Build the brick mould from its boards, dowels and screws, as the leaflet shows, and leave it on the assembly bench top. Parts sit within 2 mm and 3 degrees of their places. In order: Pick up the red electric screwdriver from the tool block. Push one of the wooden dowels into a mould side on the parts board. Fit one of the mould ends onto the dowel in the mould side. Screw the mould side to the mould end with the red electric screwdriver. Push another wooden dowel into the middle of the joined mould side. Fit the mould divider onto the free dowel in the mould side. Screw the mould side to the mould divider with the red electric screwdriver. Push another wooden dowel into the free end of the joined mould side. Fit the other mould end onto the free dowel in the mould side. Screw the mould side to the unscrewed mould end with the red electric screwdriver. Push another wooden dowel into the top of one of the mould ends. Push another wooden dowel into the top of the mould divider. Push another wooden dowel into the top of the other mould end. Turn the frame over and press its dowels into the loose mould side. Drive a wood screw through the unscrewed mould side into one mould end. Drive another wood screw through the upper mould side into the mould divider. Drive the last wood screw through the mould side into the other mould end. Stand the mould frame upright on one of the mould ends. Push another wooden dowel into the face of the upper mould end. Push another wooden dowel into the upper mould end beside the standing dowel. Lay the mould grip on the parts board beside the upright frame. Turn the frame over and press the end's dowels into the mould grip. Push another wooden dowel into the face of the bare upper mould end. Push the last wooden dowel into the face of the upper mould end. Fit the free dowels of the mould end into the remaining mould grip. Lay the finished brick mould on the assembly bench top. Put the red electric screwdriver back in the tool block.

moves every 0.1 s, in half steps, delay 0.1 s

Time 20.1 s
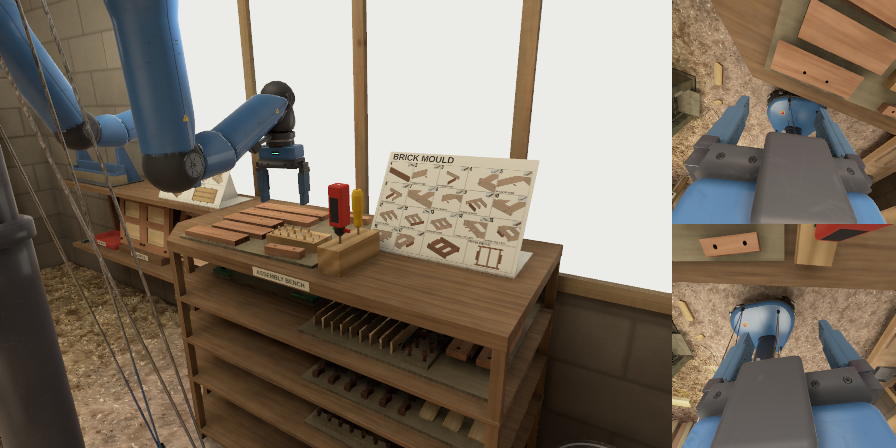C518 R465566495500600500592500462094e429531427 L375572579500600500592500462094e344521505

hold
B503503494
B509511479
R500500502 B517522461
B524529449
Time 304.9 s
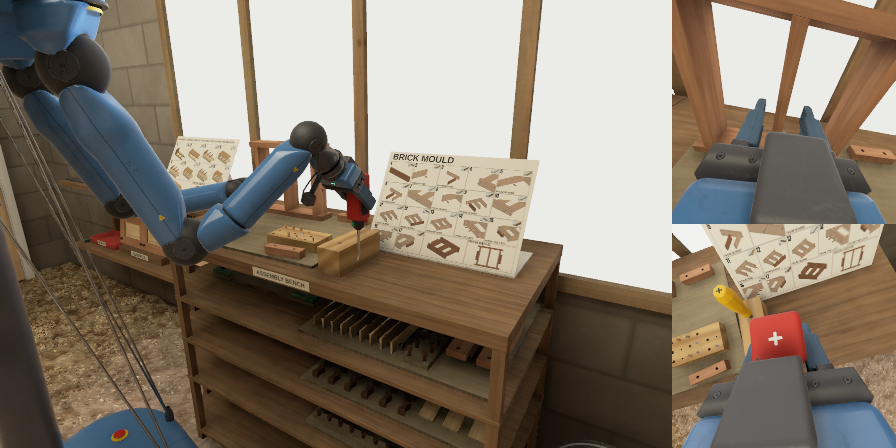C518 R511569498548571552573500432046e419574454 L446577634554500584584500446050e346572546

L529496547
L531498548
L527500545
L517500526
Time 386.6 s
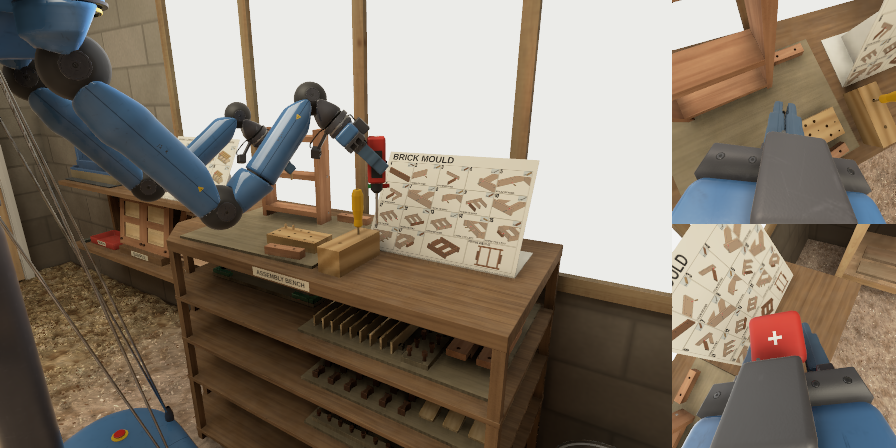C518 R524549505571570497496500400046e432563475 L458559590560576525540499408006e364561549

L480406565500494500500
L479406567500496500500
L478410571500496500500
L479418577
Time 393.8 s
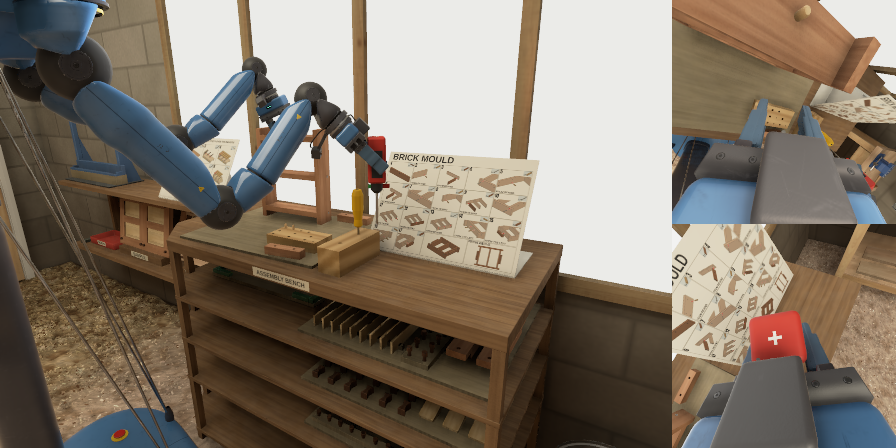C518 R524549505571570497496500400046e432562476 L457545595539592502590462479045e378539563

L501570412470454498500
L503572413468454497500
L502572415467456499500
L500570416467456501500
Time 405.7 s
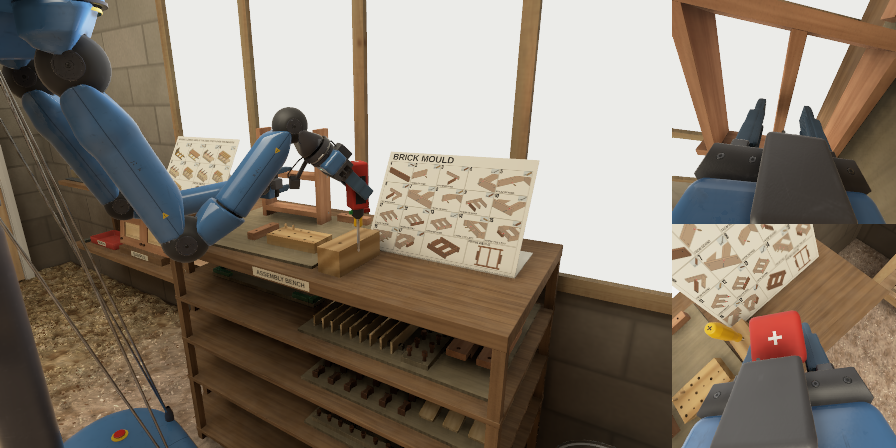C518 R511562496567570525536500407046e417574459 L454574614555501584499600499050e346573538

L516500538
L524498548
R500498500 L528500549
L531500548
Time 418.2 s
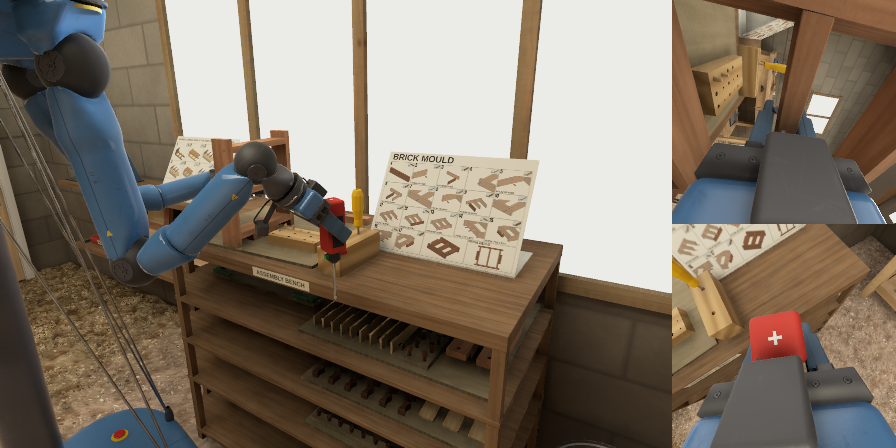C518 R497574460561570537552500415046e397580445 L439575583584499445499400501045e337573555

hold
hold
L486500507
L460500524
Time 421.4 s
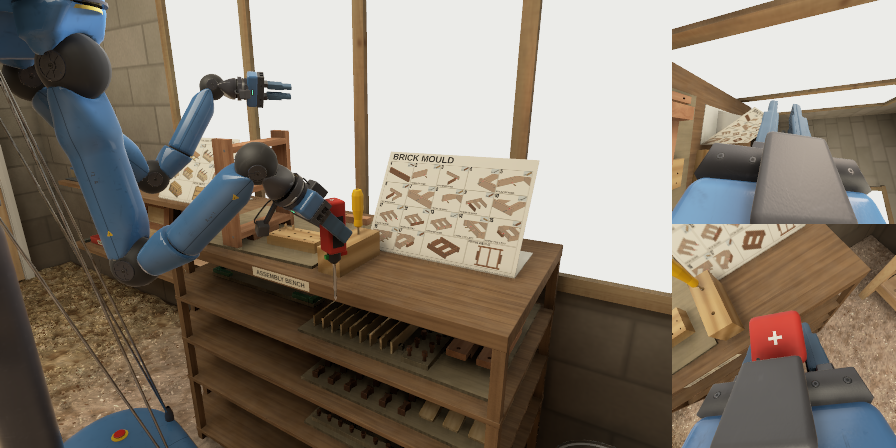C518 R497574460561570537552500415046e397581445 L461505600597509523516407468019e361560558

hold
hold
L529478470506492501500
L560460439510486502500
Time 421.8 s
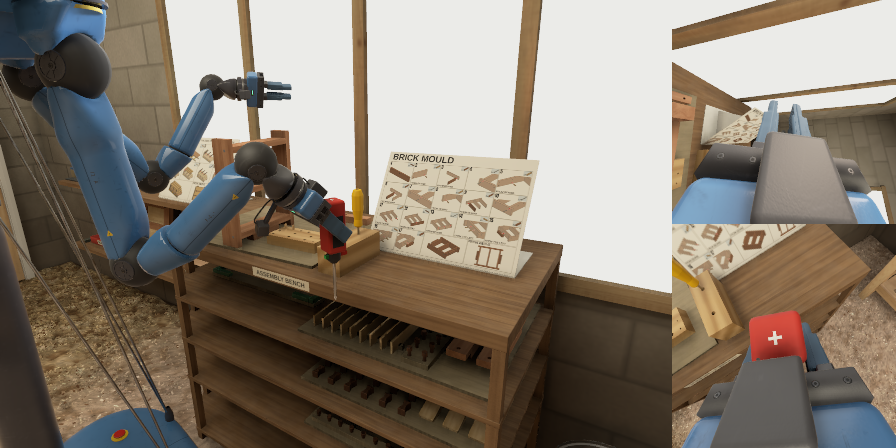C518 R497574460561570537552500415046e397581445 L463503598596509525518407467019e363559557

L572450424512484501500
L570454423512482503500
L568466425513480507500
L556488430514480513500
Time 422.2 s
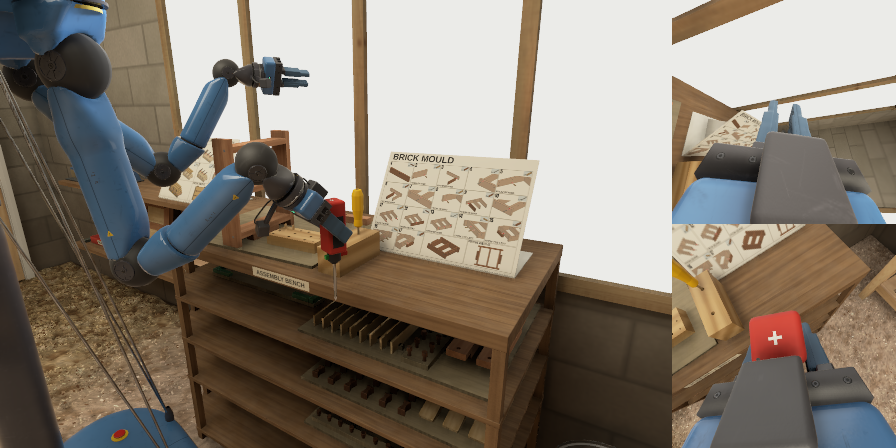C518 R497574459561570537552500415046e397581445 L480494582592509539525411461019e377551545

L522540454511480523500
L491588477509480533500
L473612494506482536500
L465616501506486536500
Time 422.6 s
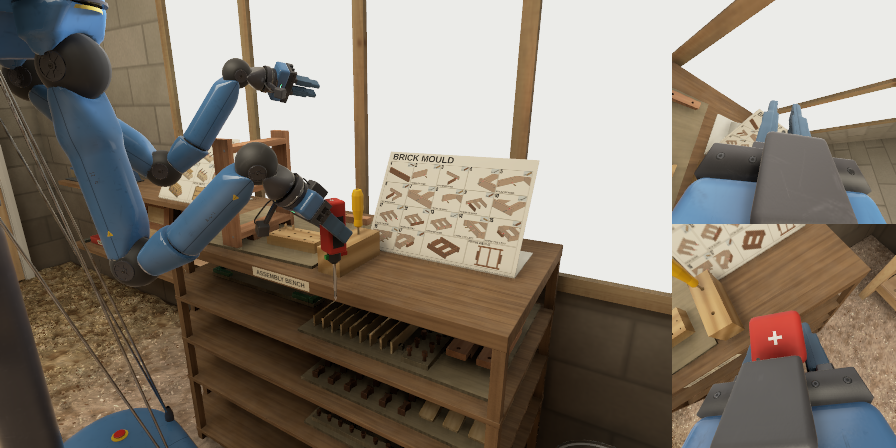C518 R497574460561570537552500415046e397581445 L480510575581525553550423460019e377552536

L463616502504488538500
L463614502502488537500
L463612500502490537500
L464614498502490537500
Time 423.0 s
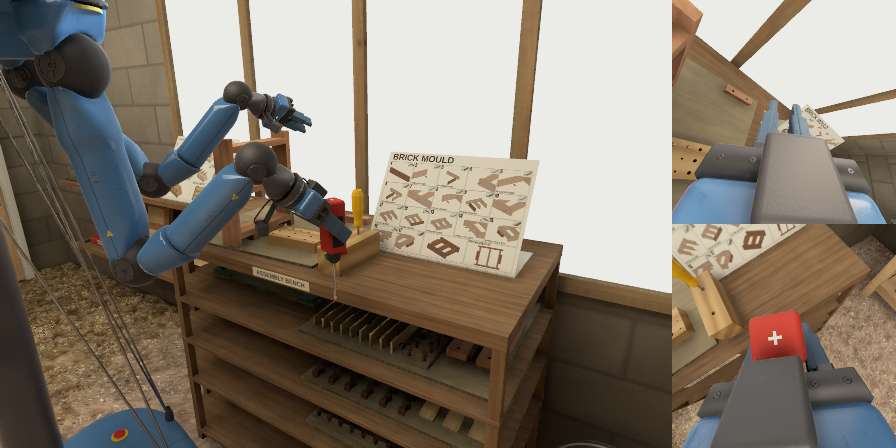C518 R497574460561570537552500415046e397581445 L472535575567544560572441463019e371559533

L462614498502490537500
L461614500500492539500
L461612500498494538500
L462612498498494538500
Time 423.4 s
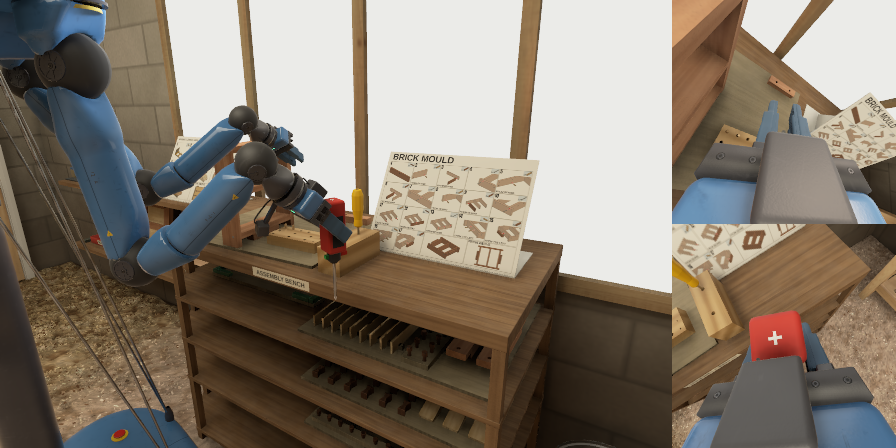C518 R497574460561570537552500415046e397581445 L464561575547561564588465468019e366563531

L462610498498494538500
L462610498496494538500
L462608496494496536500
L466600497493498531500
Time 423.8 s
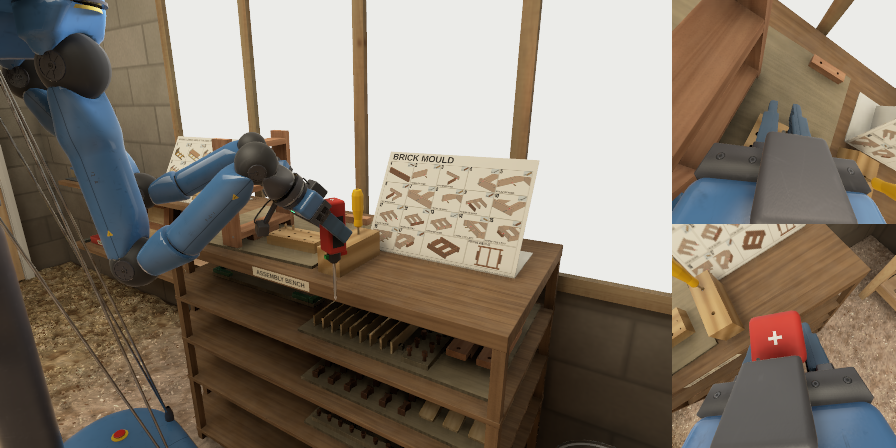C518 R497574460561570537552500415046e397581445 L456585574526573563596490472019e364564530

L478584497495498521500
L490564498498498510500
L496534499
hold
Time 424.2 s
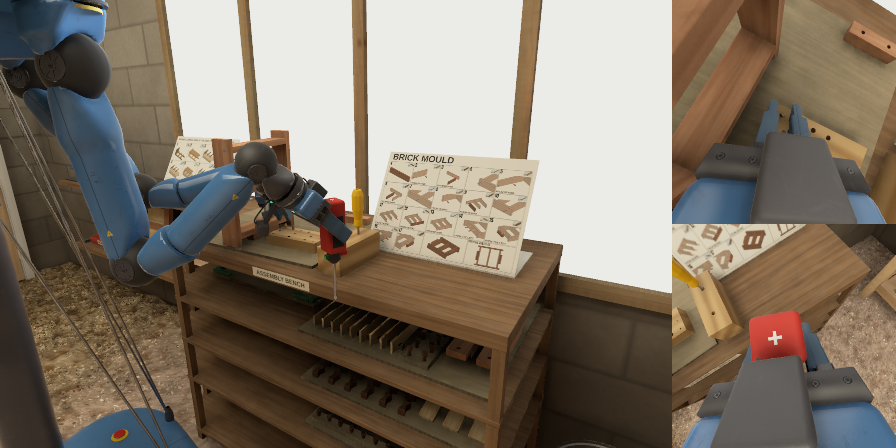C518 R497574460561570537552500415046e397581445 L453600574517577562596500474019e364565530

hold
hold
hold
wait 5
L502506500
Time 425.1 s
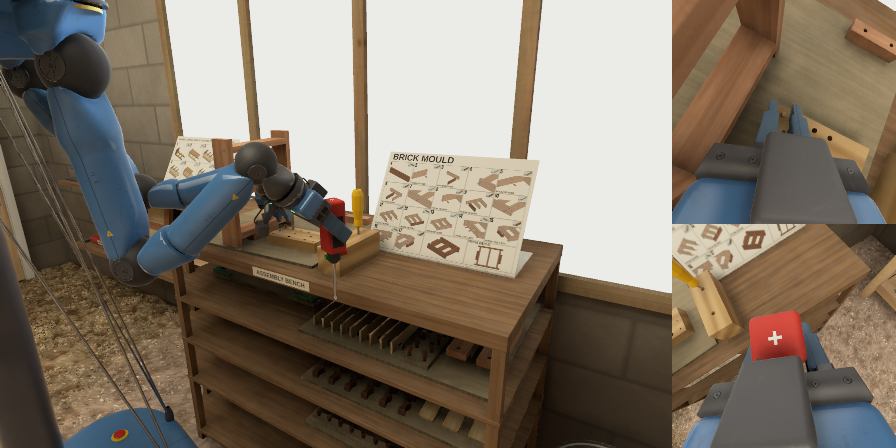C518 R497574460561570537552500415046e397581445 L453599574517577562596500474019e364565530

L504516501500500502500
L504520501
L502516500
L500508500
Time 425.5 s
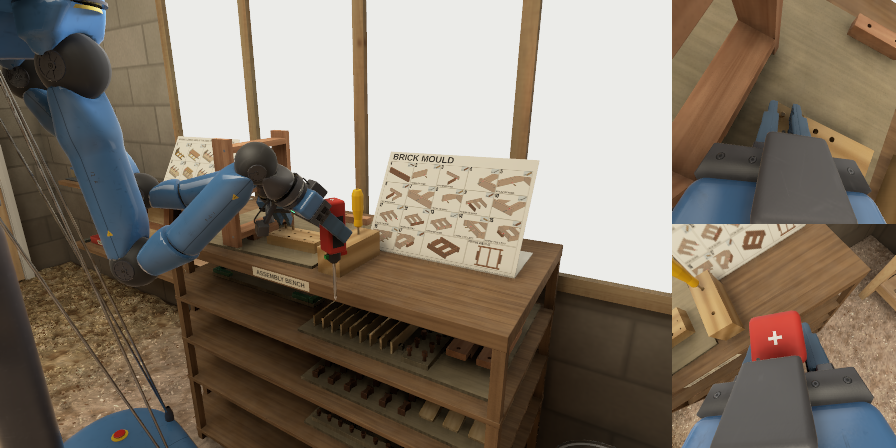C518 R497574460561570537552500415046e397581445 L454603574516577562596501474019e364564531

L498502500
hold
L498498500500500500481
hold
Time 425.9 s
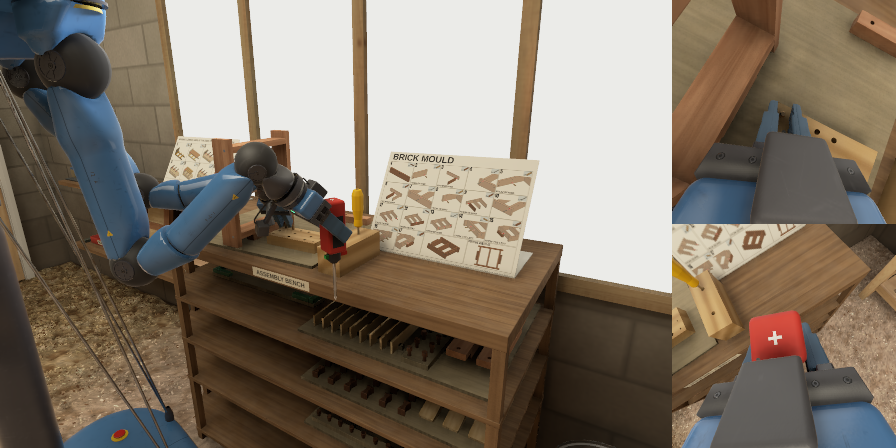C518 R497574460561570537552500415046e397581445 L453604574517577562596500474019e364564531

hold
L500500500
hold
hold
hold
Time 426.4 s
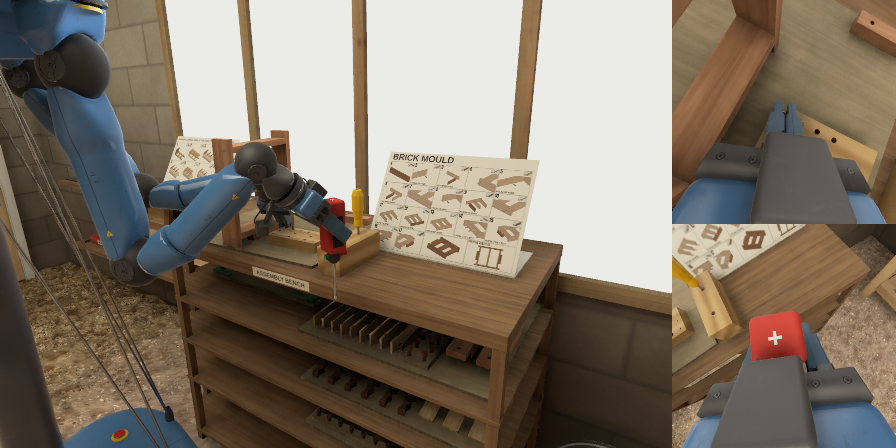C518 R497574460561570537552500415046e397581445 L454604574516577562596501474006e364564531

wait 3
L500482500
L500464500
L500456500
L498458500
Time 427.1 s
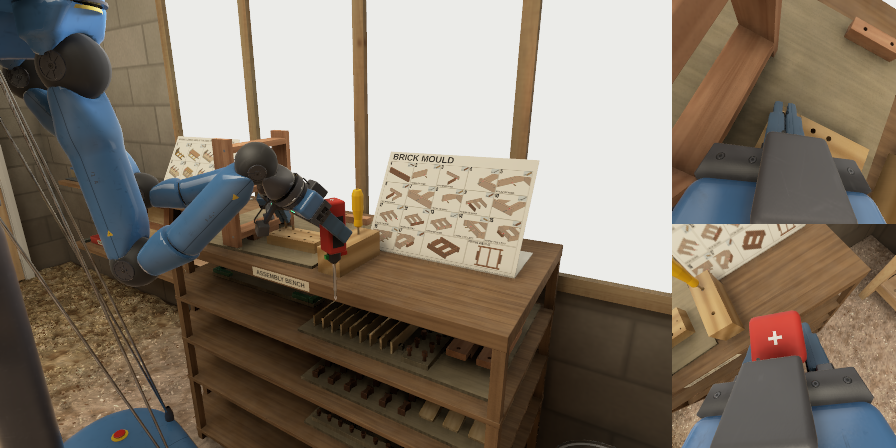C518 R497574460561570537552500415046e397581445 L454597574517577562596500473006e365564531

L498472500
hold
hold
hold
hold
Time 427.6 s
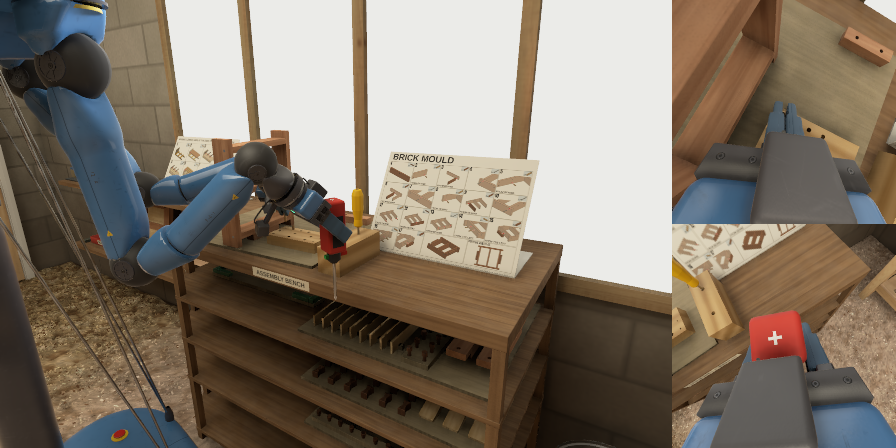C518 R497574460561570537552500415046e397581445 L454594574517577562596500474006e365563531

R498494500 L498496502
R498484500e500486500 L498486502e498488500
R498470500e498470500 L500472500e498470500
R498456500e500460500 L500460500e498460500
R498448500e506458499 L498450500e500460500
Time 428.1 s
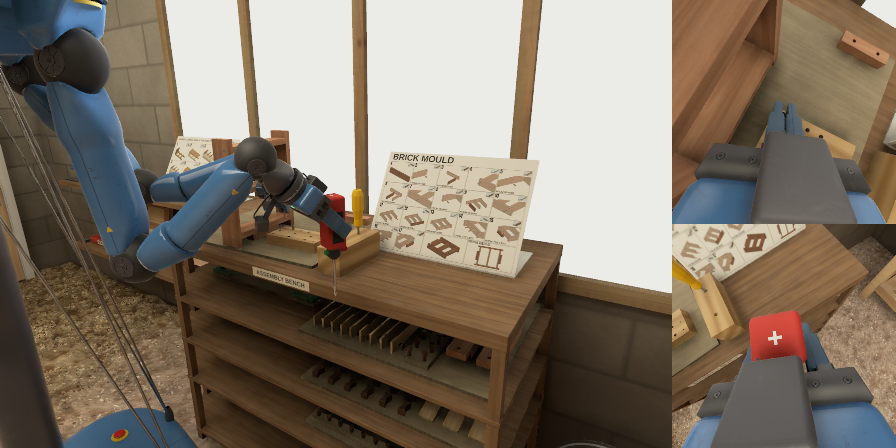C518 R497570460561570537552500415046e397575445 L454590574517577562596500474006e366558531

R498448500e506458499 L498450500e500460500
R500456500e502460500 L500458500e500460500
R500460500e500460500 L500460500e498460500
R498460500e500460500 L500460500e498462500
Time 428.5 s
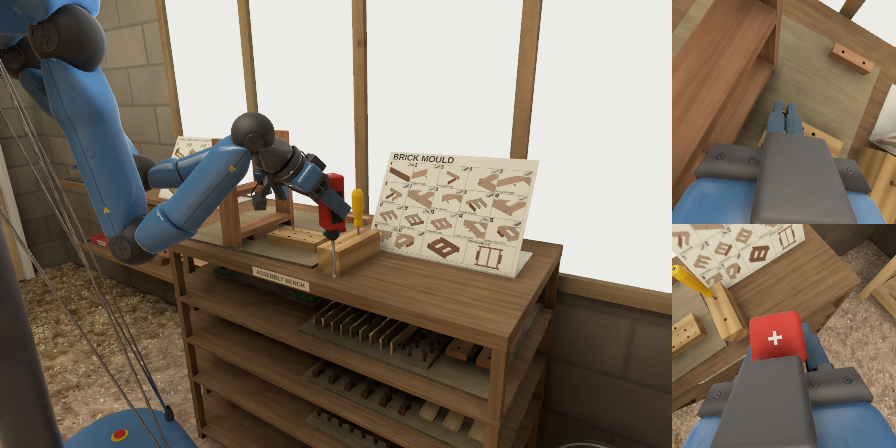C518 R497560460561570537552500415046e398566445 L454580574517577562596500474006e366549531

R498458500e500460500 L498460500e498462500
R498456500e500460500 L498460500e498462500
R498456500e500460500 L498460500e498460500
R498458500e500460500 L500460500e498460500
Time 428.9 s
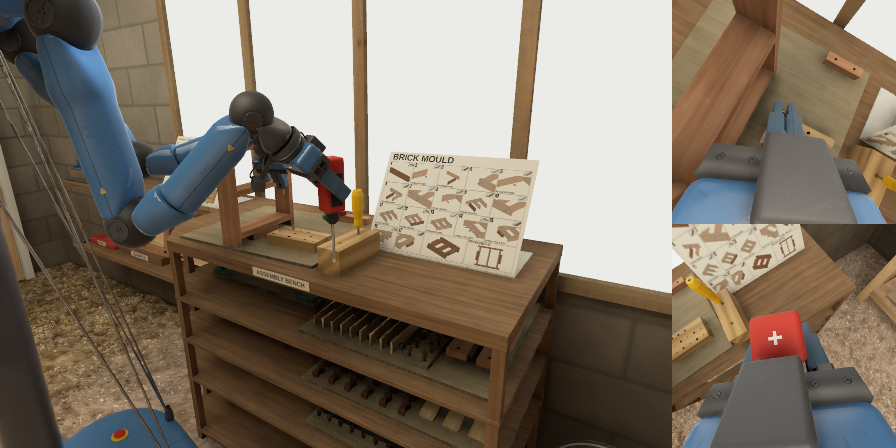C518 R497551460561570537552500415046e398557445 L453571574517577562596500474006e366540531

R498460500e500460500 L500460500e498460500
R500464500e496460501 L500464500e498462500
R500474500e492464500 L498476500e496466499
Re494480501 L498490500
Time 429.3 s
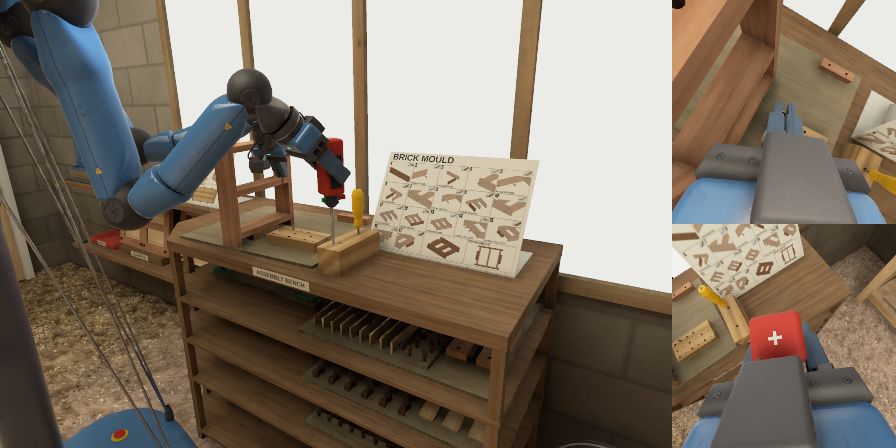C518 R497543460561570537552500415046e397549445 L454563574517577562596500474006e365532531

R498496500
hold
hold
hold
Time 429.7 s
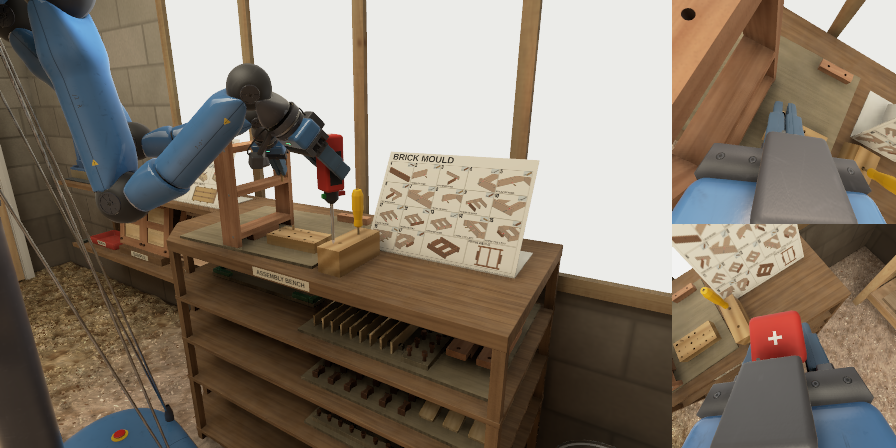C518 R497542460561570537552500415046e397548445 L453562574517577562596500474006e365531531

L505472505500506500500
L508444510498510500500
L505422515496516501500
L500412520494524501500
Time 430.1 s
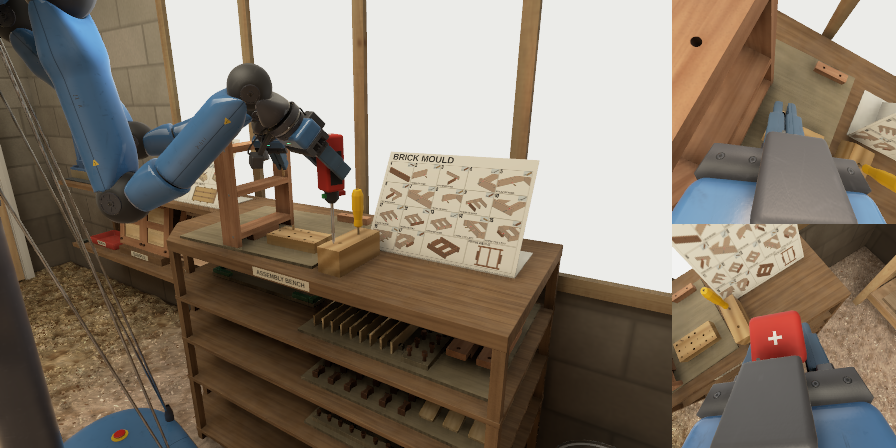C518 R497542460561570537552500415046e397548445 L455554575520578560595500468006e367530532

L490408527496530501500
L477410530498534502500
L462420535500538500500
L451432538502540498500
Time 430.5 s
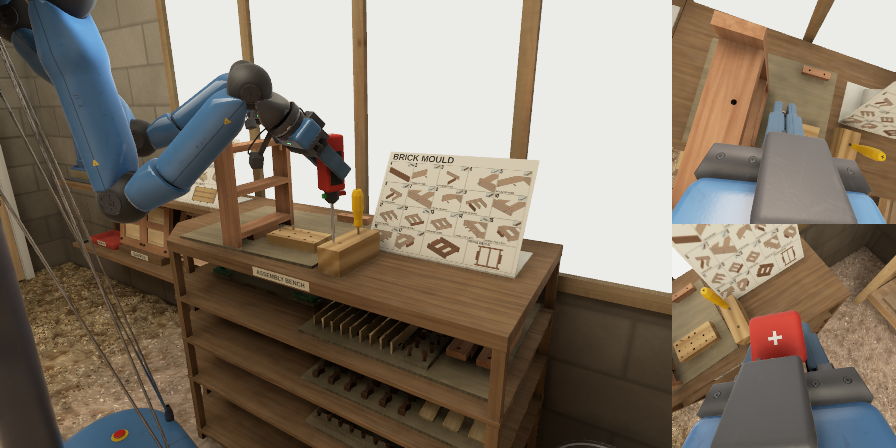C518 R497542460561570537552500415046e397548445 L452535581533579551584500446006e365531538

L447456538505538497500
L448480532507532497500
L467510519505520497500
L486530509502508498500
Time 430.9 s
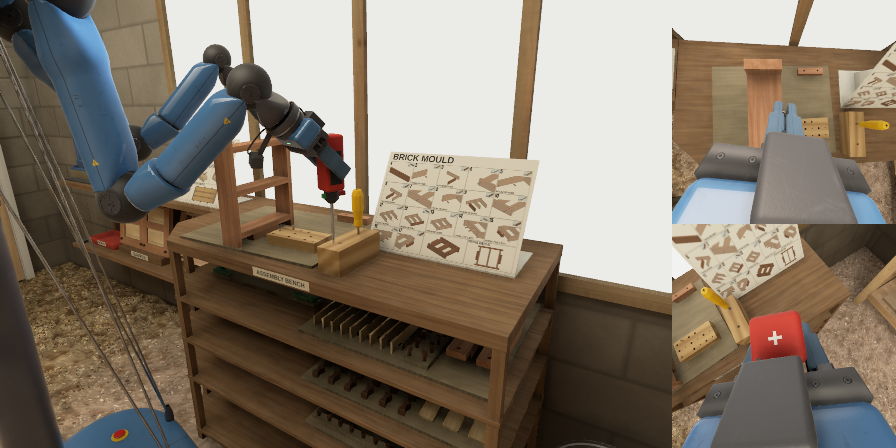C518 R497542460561570537552500415046e397548445 L441527589547577543568500426006e356536542

L496524501
L500508500
L500500500500500500500
hold
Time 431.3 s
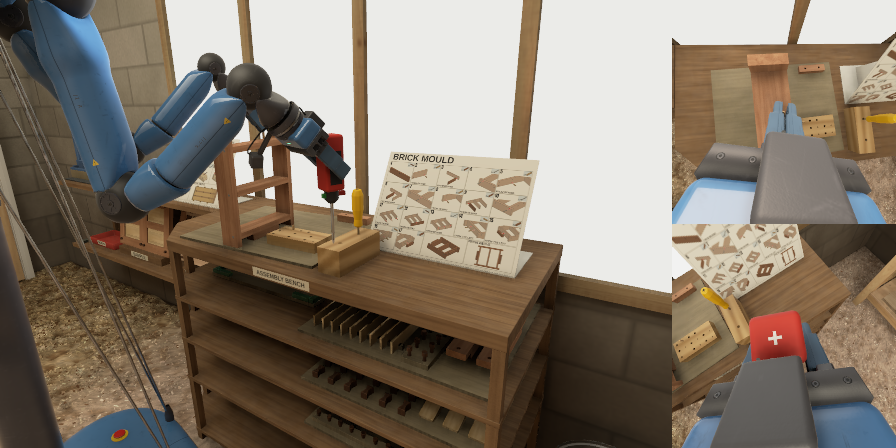C518 R497542460561570537552500415046e397548445 L440531589548576543566501425006e354537542

hold
hold
hold
hold
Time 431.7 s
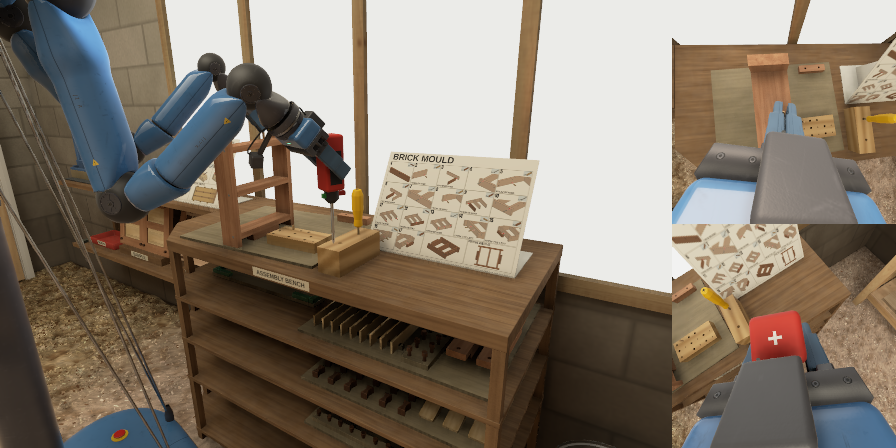C518 R497542460561570537552500415046e397548445 L440531589548576543566500425006e354537542

L498500498
L497504497
L497506497
L496504499
L496506499
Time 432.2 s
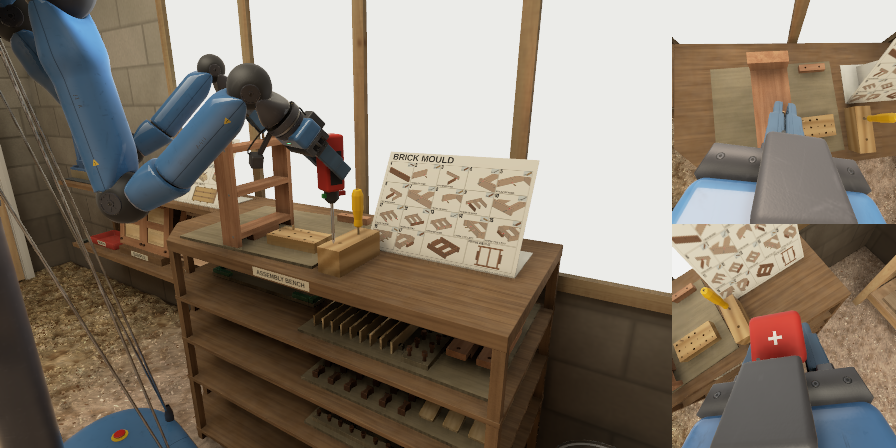C518 R497542460561570537552500415046e397548445 L439532589548576543566500425006e353538541

L498510500
L500512500
L500510500
L498510500
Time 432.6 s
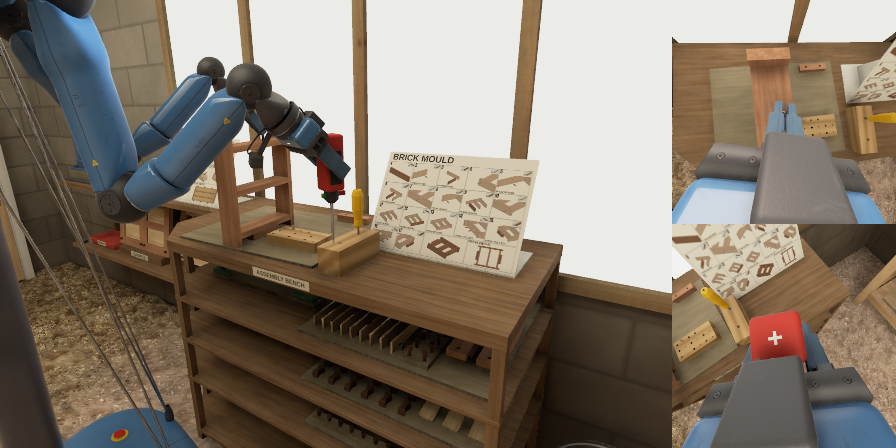C518 R497542459561570537552500415046e397548445 L439534588549576543566501425006e352538541

hold
hold
hold
L500504500
L500502500498500502510
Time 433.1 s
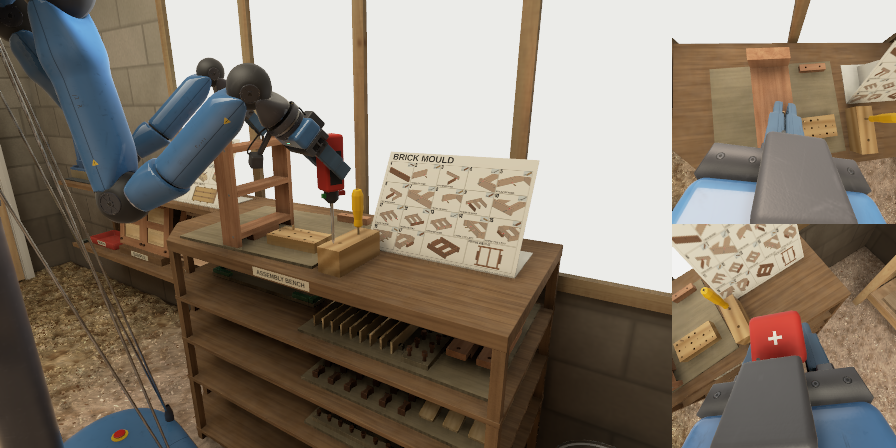C518 R497542460561570537552500415046e397548445 L439534588549576543566500425006e351538541

hold
hold
hold
hold
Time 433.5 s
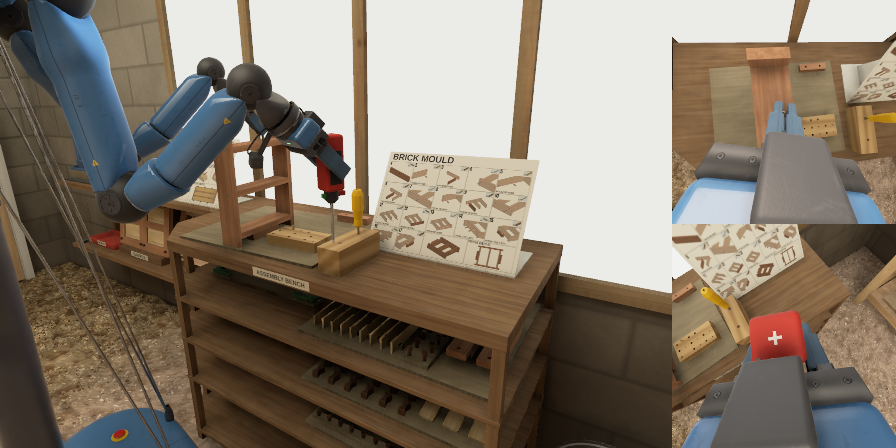C518 R497542460561570537552500415046e397548445 L439534588548576543566500425012e352538541

hold
L500494502
L501482504
L503472507
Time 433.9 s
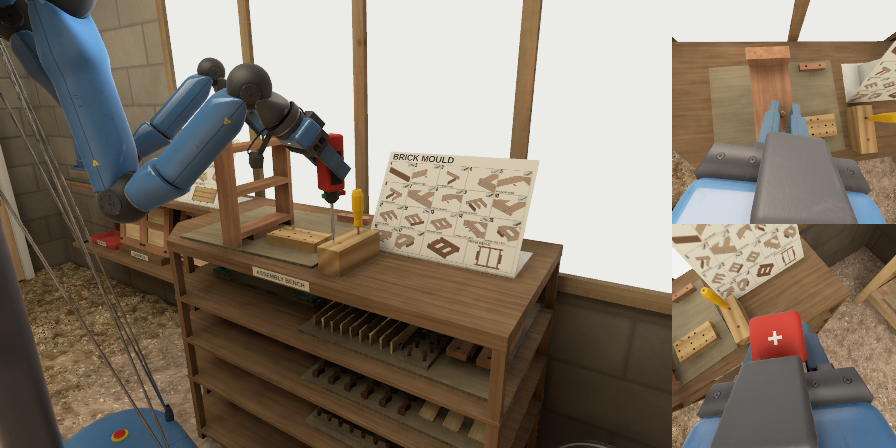C518 R497542460561570537552500415046e397548445 L439534589548577543566500425016e353538542

L503478505
hold
hold
L498500500500500500484
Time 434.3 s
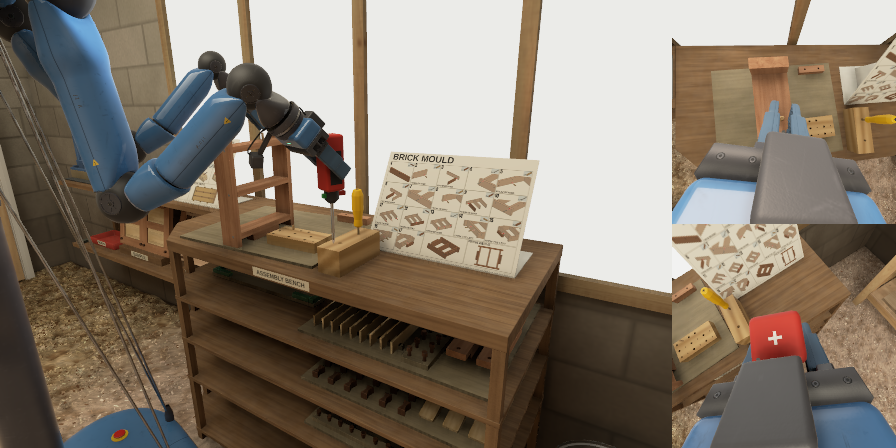C518 R497542460561570537552500415046e397548445 L440530590548577543566500425016e355536542

hold
hold
hold
hold
hold
